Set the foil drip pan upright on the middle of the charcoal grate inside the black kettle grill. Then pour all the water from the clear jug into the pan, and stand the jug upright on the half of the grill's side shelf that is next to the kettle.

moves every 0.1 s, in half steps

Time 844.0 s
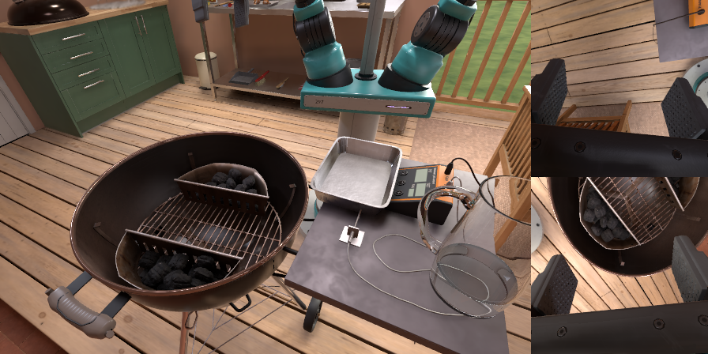C538 R478531420500593464429475434094 L639525371494590458437530572094

hold
R503506492501500497500
R511516479502498495494
R521530460505496490500
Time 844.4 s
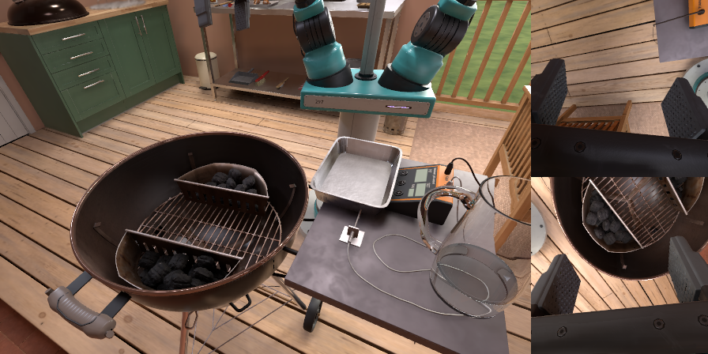C538 R480533417504594465429478433088 L639525371494590458437530572094

R530542444508494486496
R539554434508492482500
R546558431507490480495
R549558432507490480500
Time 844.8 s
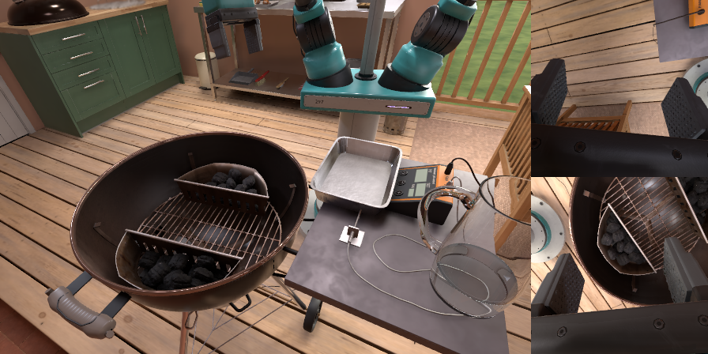C538 R489545403518594472431492428079 L639525371494590458437530572094

R552560433507492480496
R554562434507492480500
R558562437506492481496
R558562439505492479500
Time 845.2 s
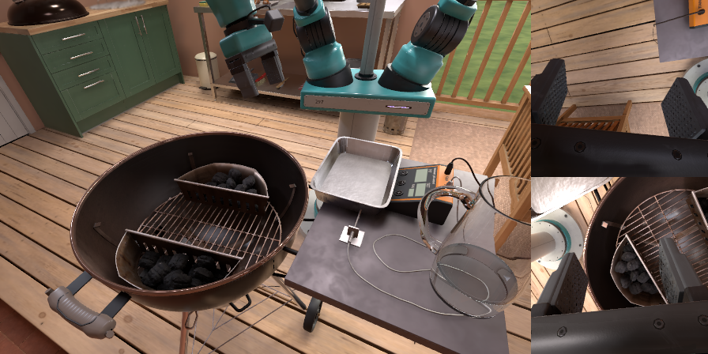C538 R501559389534592478436506424071 L639525371494590458437530572094

R558560444505490479496
R560562445503490480500
R564564448503492480496
R564564450503494480500
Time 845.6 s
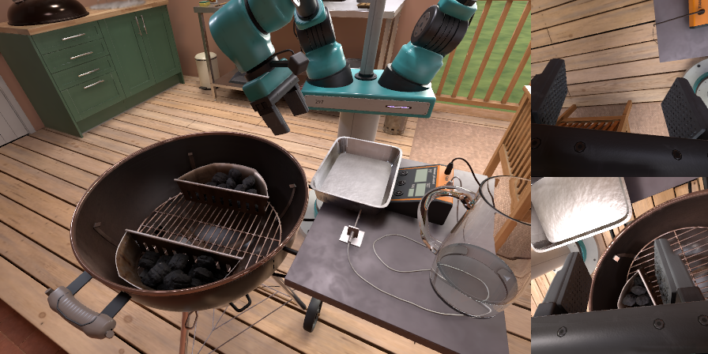C538 R515573377549586484443518420063 L639525371494590458437530572094

R568564453500492478496
R568564455500492478500
R569564457500492478497
R567560462501494480500
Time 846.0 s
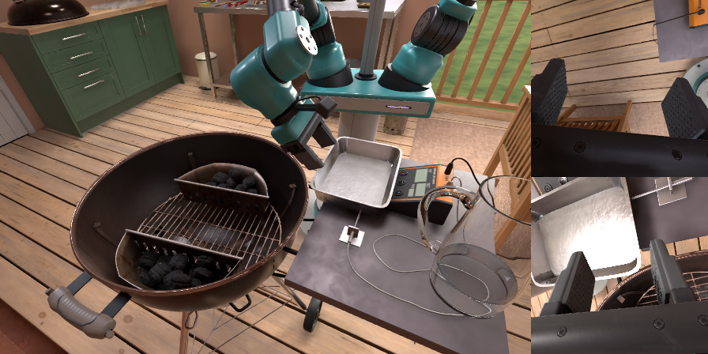C538 R530587367563577488451527417056 L639525371494590458437530572094

R559552469499496481500
R545540477499496485500
R527526486499498492500
R515512494
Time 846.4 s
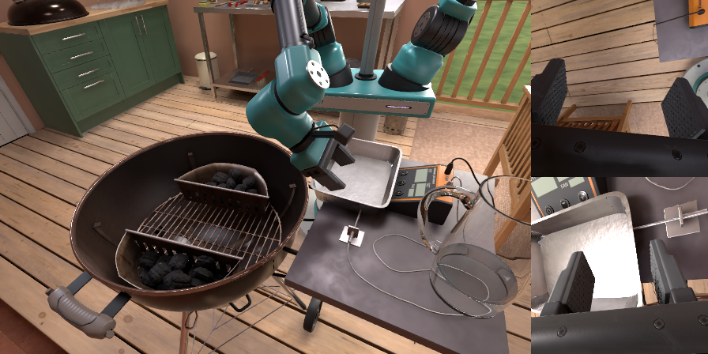C538 R539594363569571490456531416056 L639525371494590458437530572094

R504502499499500498500
R500500500
hold
R500500500500500500497
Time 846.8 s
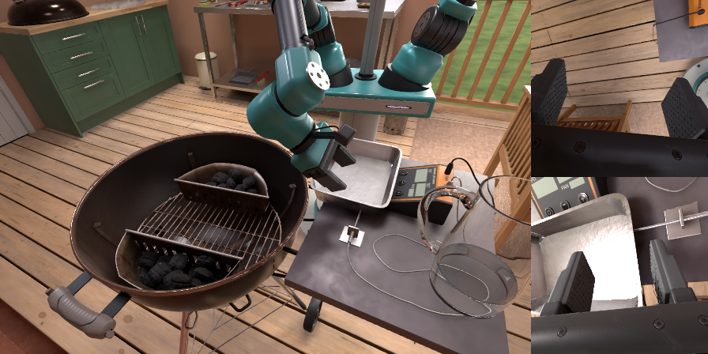C538 R539594363570571489456531416056 L639525371494590458437530572094

R504508499
R510522498500500500496
R518534497
R525544497500500500497
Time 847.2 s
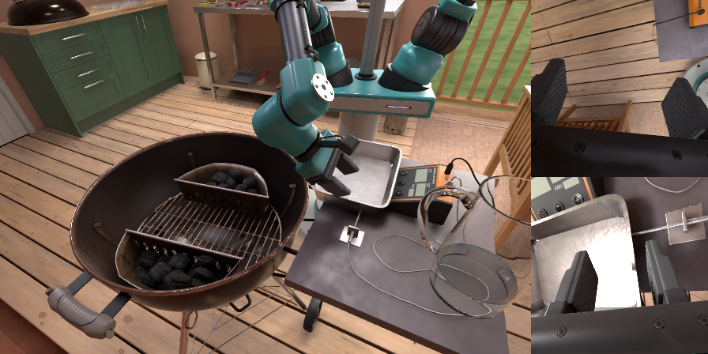C538 R542600362570571489456531416046 L639525371494590458437530572094

R526548496
R525552497500500500496
R521544498
R519538499
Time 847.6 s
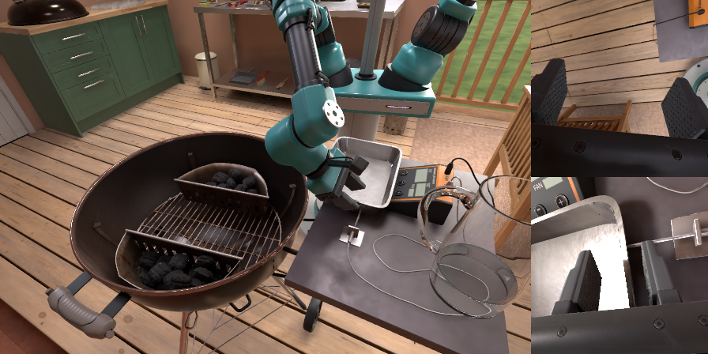C538 R547610362570571490456531416042 L639525371494590458437530572094

R516528498
R513522499
R506512500
R502504499500500500497
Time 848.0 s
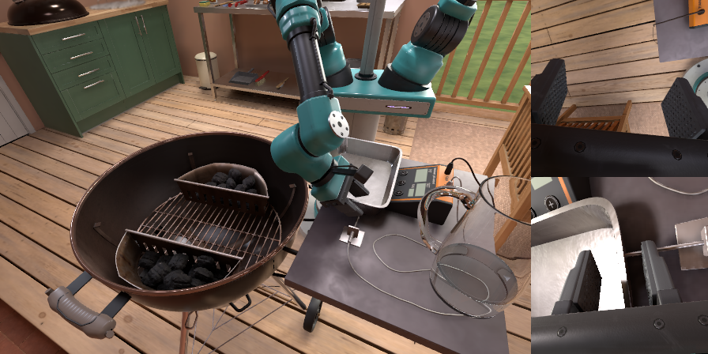C538 R549614361570571490456531416042 L639525371494590458437530572094

hold
R500500500500500500492
hold
R500500500500500500492
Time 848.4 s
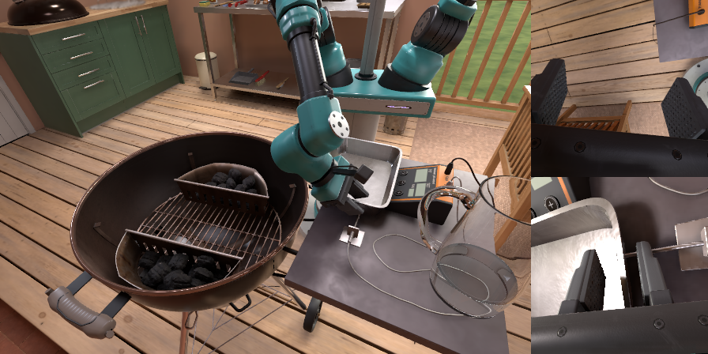C538 R549614361570571490456531416029 L639525371494590458437530572094

hold
R500500500500500500492
hold
R500500500500500500493
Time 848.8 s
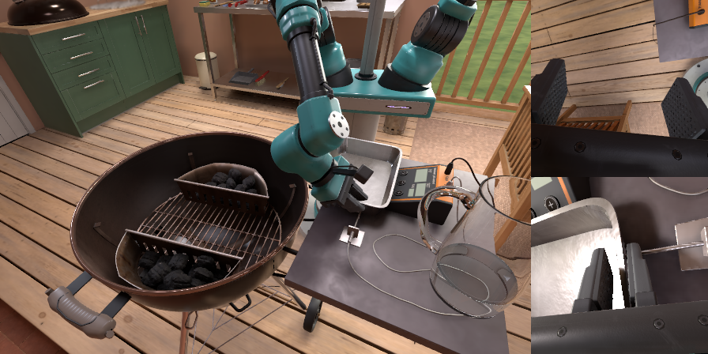C538 R549614361570571490456531416013 L639525371494590458437530572094

hold
R500500500500500500496
hold
R500500500500500500497
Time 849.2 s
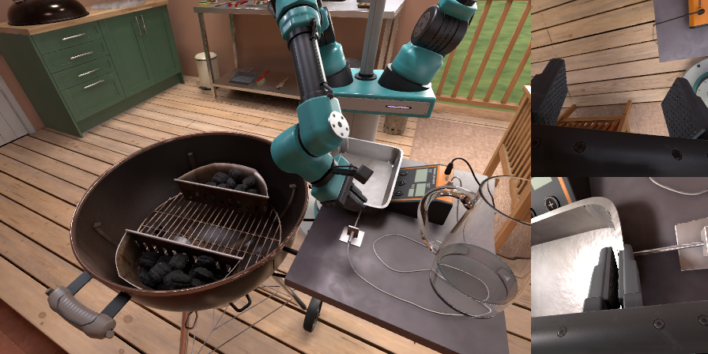C538 R549614361570571490456531416004 L639525371494590458437530572094

hold
hold
hold
R499482498
R499462498
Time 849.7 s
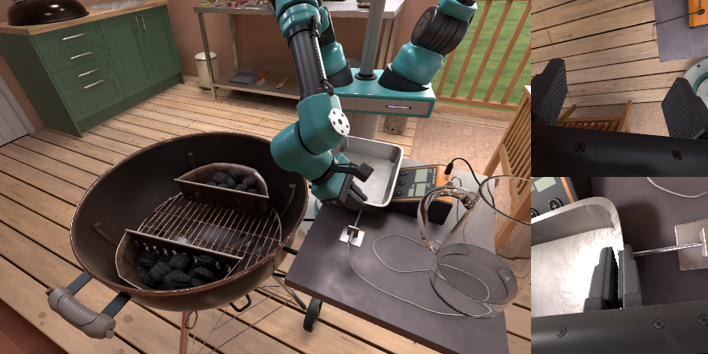C538 R549611361570571489456531416004 L639525371494590458437530572094

R496444500
R488434502500502500500
R471428507500504500500
R450430510502506499500
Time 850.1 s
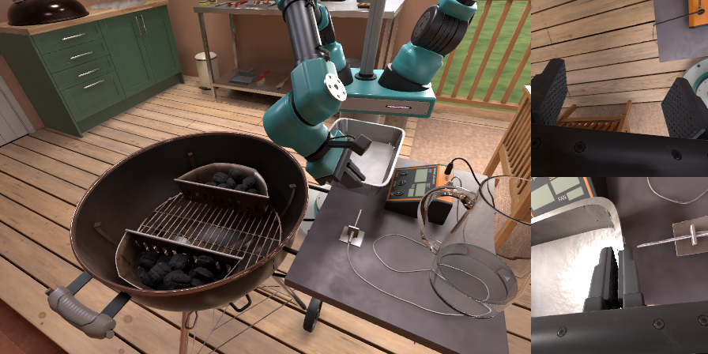C538 R544597362570571488454531417004 L639525371494590458437530572094

R428436513502510499500
R414448511500514500500
R405464508501520502500
R399476504501526502500
